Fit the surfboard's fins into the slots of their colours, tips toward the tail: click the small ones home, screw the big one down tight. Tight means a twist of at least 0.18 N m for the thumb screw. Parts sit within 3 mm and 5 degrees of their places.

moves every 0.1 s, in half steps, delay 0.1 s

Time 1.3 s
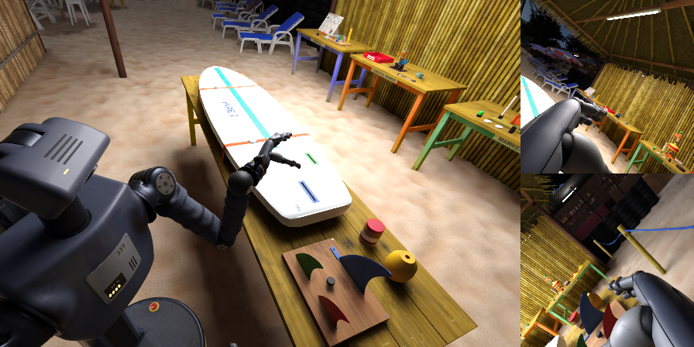C540 R511652288542510590591501458096t515488623i521606624m504606625r487607622l472604602e417710256 L536616425593516533524540412096t515512623i521394624m504394625r487393622l472396602e482699396

hold
R500496500 L500496500
R500488500e500488500 L500488500e500488500
R500474500e498472501 L500474500e498474501
R500462500e498460501 L500462500e498462501
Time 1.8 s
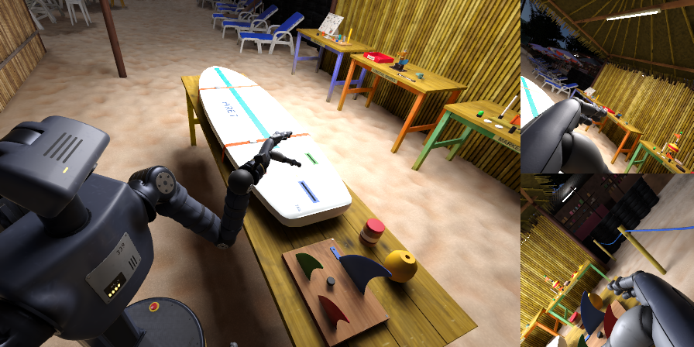C540 R511650288542510590591501458096t515488623i521606624m504606625r487607622l472604602e417709256 L536615424593516533524540412096t515512623i521394624m504394625r487393622l472396602e482697396

R498452501e504456499 L498452501e504454499
R500446500e507454496 L500446500e510450497
R500448500e507454496 L500448500e508450498
R500456500e502456499 L500456500e502456499
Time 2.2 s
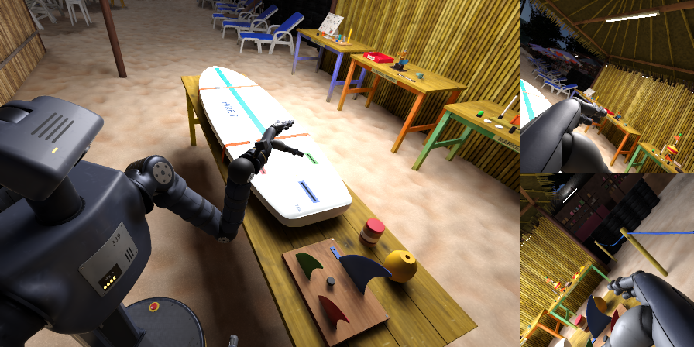C540 R511639288542510590591501458096t515488623i521606624m504606625r487607622l472604602e418700256 L536604425593516533524540412096t515512623i521394624m504394625r487393622l472396602e483688396

R500458500e498458501 L498458501e498458501
R500458500e498458501 L498458501e498458501
R500458500e498458501 L500458500e498458501
R500460500e498458501 L500460500e498460501
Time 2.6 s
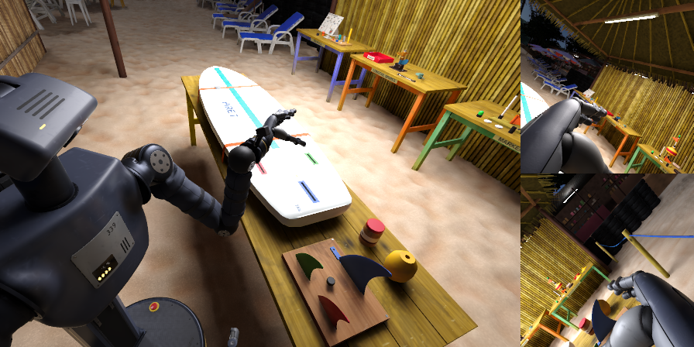C540 R511630288542510590591501458096t515488623i521606624m504606625r487607622l472604602e418690255 L535595425593516533524540412096t515512623i521394624m504394625r487393622l472396602e484678396

R500460500e498460501 L500460500e498460501
R498458501e500460500 L500458500e500458500
R498458501e500458500 L500458500e500458500
R500458500e500458500 L500458500e500458500
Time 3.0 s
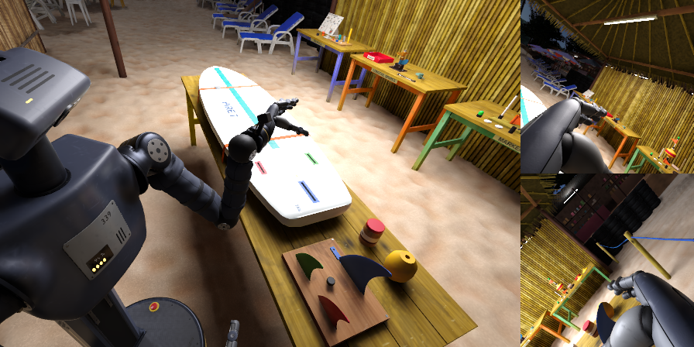C540 R511621288542510590591501458096t515488623i521606624m504606625r487607622l472604602e418681255 L536586425593516533524540412096t515512623i521394624m504394625r487393622l472396602e484669396

R500460500e500458500 L500458500e500458500
R500464500e496460501 L500464500e494462502
R500474500e489464505 L500474500e484472503
R500486500e491480505 L498486501e488486502
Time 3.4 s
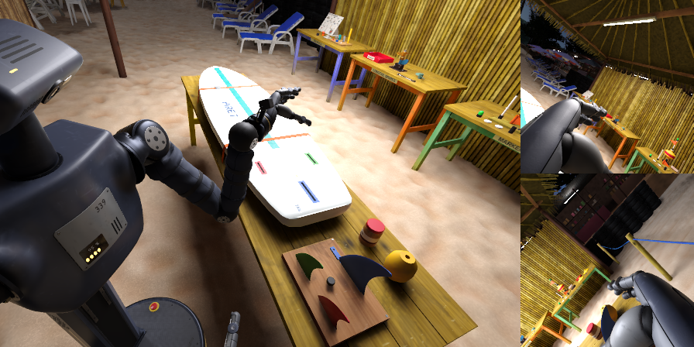C540 R511613288542510590591501458096t515488623i521606624m504606625r487607622l472604602e418673256 L536577425593516533524540412096t515512623i521394624m504394625r487393622l472396602e483660396

hold
hold
hold
hold
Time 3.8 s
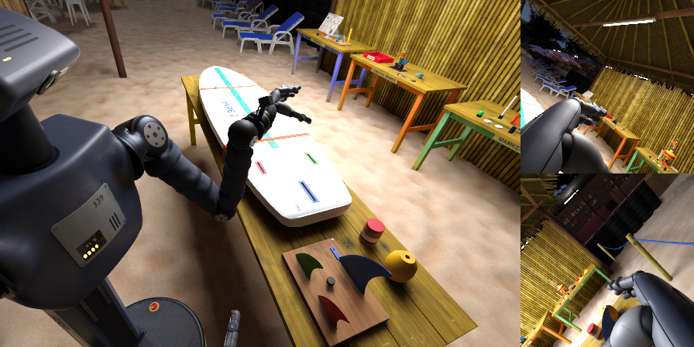C540 R511612288542510590591501458096t515488623i521606624m504606625r487607622l472604602e417670256 L535577425593516533524540412096t515512623i521394624m504394625r487393622l472396602e482659396

hold
B500500502
B500500507
B500500514
B500500522
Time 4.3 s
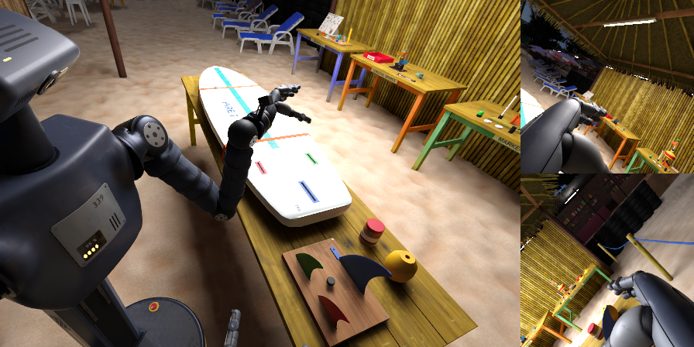C540 R512612289542510590591501458096t515488623i521606624m504606625r487607622l472604602e418670256 L535576425593516533525540412096t515512623i521394624m504394625r487393622l472396602e481659397

B500500528
L499500503 B500500534
B500500540
R501500502 B500500546
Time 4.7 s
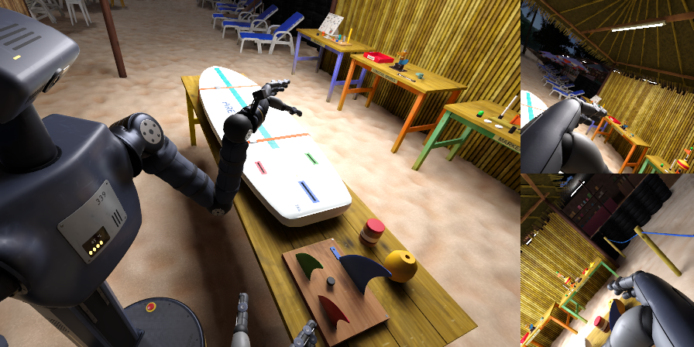C540 R515612298534510593594501465096t515488623i521606624m504606625r487607622l472604602e424670258 L528576436590516541532540414096t515512623i521394624m504394625r487393622l472396602e477659403

B500500552
L499500503 B500500557
B500500562
B500500566
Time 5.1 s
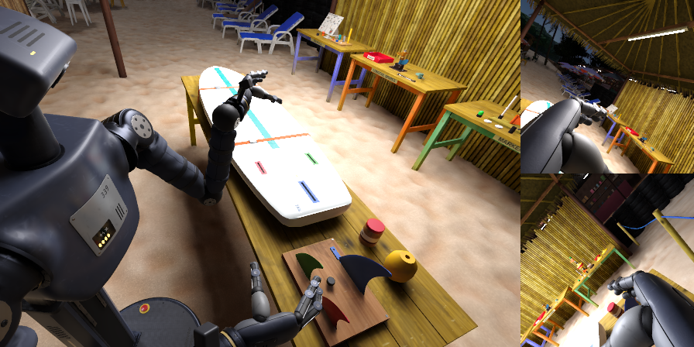C540 R520612316520510598598501480096t515488623i521606624m504606625r487607622l472604602e436670263 L512576454583516554544540420096t515512623i521394624m504394625r487393622l472396602e466659414

B500500570
B500500574
L498500501 B500500577
B500500580
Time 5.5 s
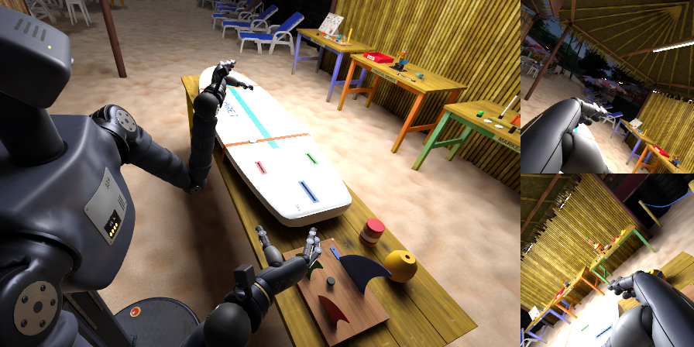C540 R523612342499510600600501501096t515488623i521606624m504606625r487607622l472604602e451670272 L485576475570516570560540431096t515512623i521394624m504394625r487393622l472396602e449659426

B500500582
R498498501 B500500584
B500500585
B500500586
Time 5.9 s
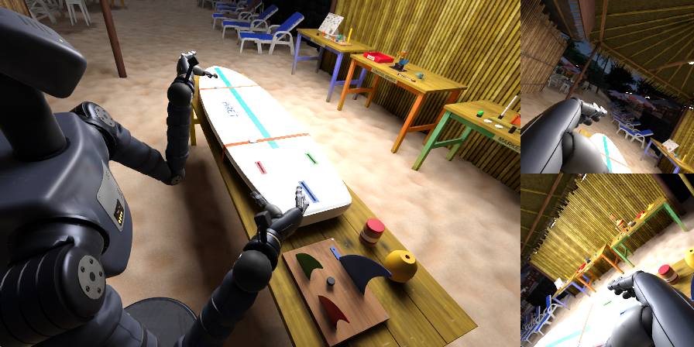C540 R518612371475510596597501525096t515488623i521606624m504606625r487607622l472604602e466670287 L450577492551516584575540447096t515512623i521394624m504394625r487393622l472396602e427659436

R500500500 B500500587
B500500587
B500500585
B500500583
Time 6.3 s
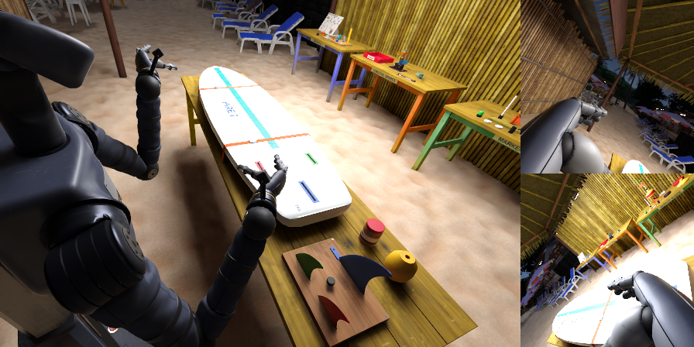C540 R506612401451510587587501549096t515488623i521606624m504606625r487607622l472604602e477670306 L409577500528516595586540468096t515512623i521394624m504394625r487393622l472396602e401659440

B500500582
B500500580
B500500576
B500500572
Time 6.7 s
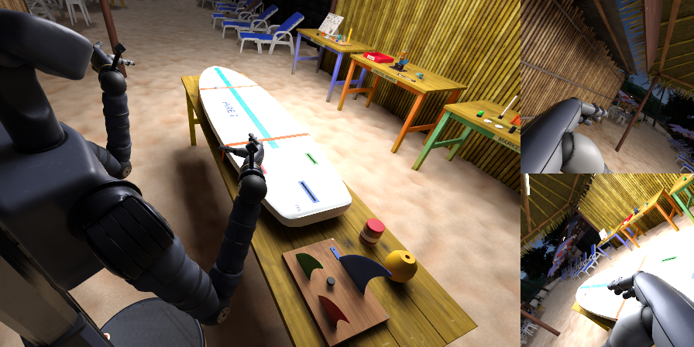C540 R488612425432510572573501569096t515488623i521606624m504606625r487607622l472604602e483670326 L370577497504516599591540490096t515512623i521394624m504394625r487393622l472396602e377659437

B500500569
B500500565
B500500560
B500500554
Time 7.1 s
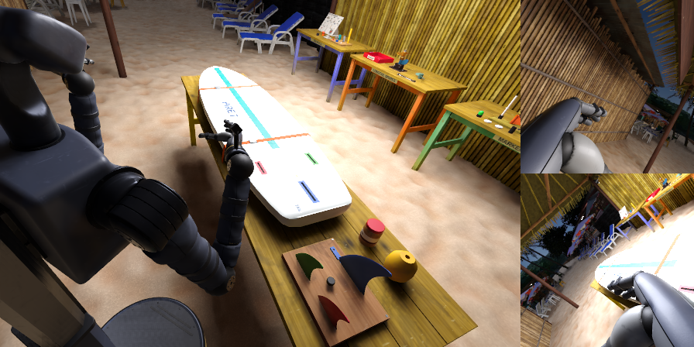C540 R468612442418510557557501582096t515488623i521606624m504606625r487607622l472604602e484670343 L337577488483516597591540509096t515512623i521394624m504394625r487393622l472396602e357659430

R501500497 L502498499 B500500549
B500500544
B500500538
B500500531
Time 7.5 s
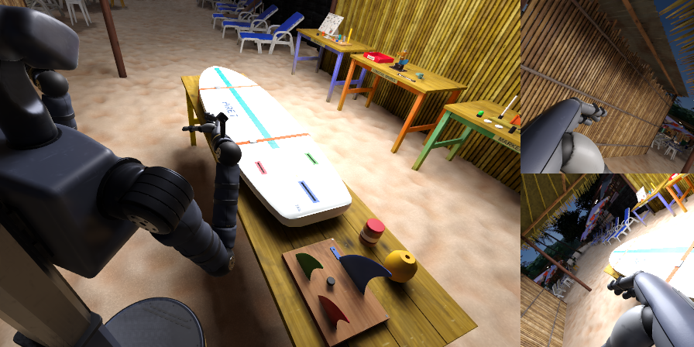C540 R452612451411510544544501590096t515488623i521606624m504606625r487607622l472604602e483670356 L316576477469516594589540523096t515512623i521394624m504394625r487393622l472396602e344659423

L503500501 B500500524
R502500499 B500500518
B500500512
R504500499 L503500501
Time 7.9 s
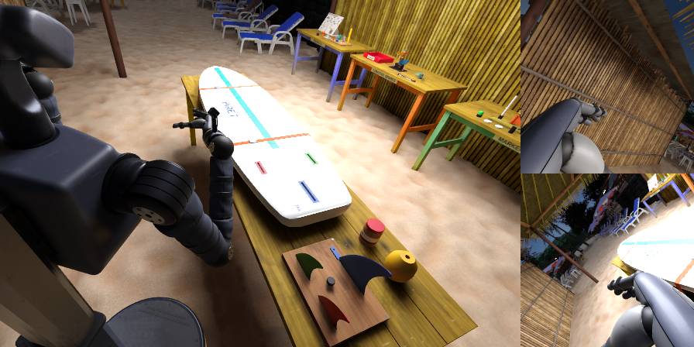C540 R443612455407510537537501593096t515488623i521606624m504606625r487607622l472604602e481670362 L306576470462516591587540530096t515512623i521394624m504394625r487393622l472396602e338659418

B506500501
B516500500
B529500500
B540500499
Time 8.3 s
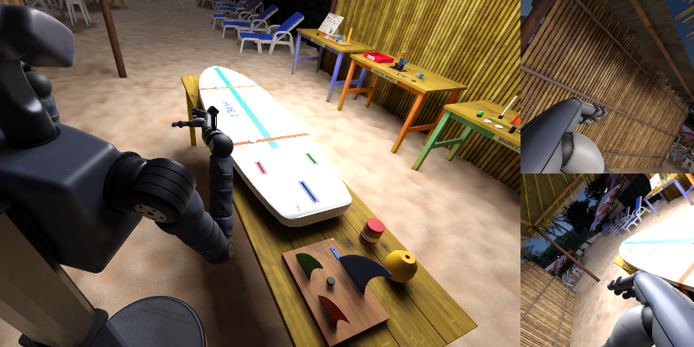C540 R443611456407510536536500593096t515488623i521606624m504606625r487607622l472604602e482670366 L305576471461515591586540531096t515512623i521394624m504394625r487393622l472396602e338659421

L502504512 B550500499
B558500500
B563500500
B565500500
